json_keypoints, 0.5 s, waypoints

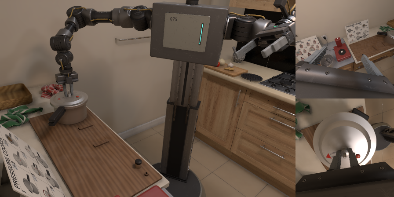R 313 -589 1019, 0 0 -100, -82 58 0, 23. L 520 279 1425, 59 -62 -51, -80 -52 -30, 110. Base. Camera 1240 214 1584, -84 -30 -45, -35 93 5
{"right": {"points": [312.9, -589.0, 1138.5, 330.5, -601.6, 1018.5, 295.1, -576.6, 1018.5]}, "left": {"points": [448.7, 353.9, 1486.5, 467.7, 245.9, 1405.3, 571.9, 313.0, 1444.4]}, "base": [0.0, 0.0, 0.000]}

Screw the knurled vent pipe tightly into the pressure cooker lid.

{"right": {"points": [313.1, -589.3, 1141.4, 311.1, -599.0, 1021.4, 314.5, -579.3, 1021.4]}, "left": {"points": [448.3, 354.6, 1486.3, 467.4, 246.6, 1405.1, 571.6, 313.7, 1444.3]}}
